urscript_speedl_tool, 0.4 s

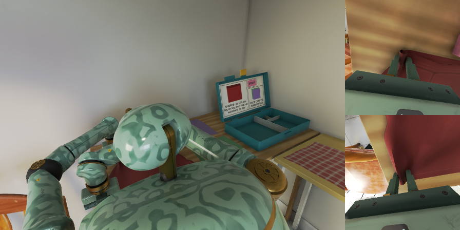R -267 530 402, 0 100 0, 89 0 45, 20. L -314 528 688, -3 100 9, 90 -1 44, 20. Base. Camera 544, -3 40 92, 100 8 0

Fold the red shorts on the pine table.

speedl(in_tool([0.000, 0.005, 0.000, -0.01, 0.01, -0.01]), a=5) # right
rq_move(229) # right
speedl(in_tool([0.000, 0.007, 0.000, 0.01, 0.00, 0.00]), a=5) # left
rq_move(228) # left
set_base([0.000, 0.000, 0.000])
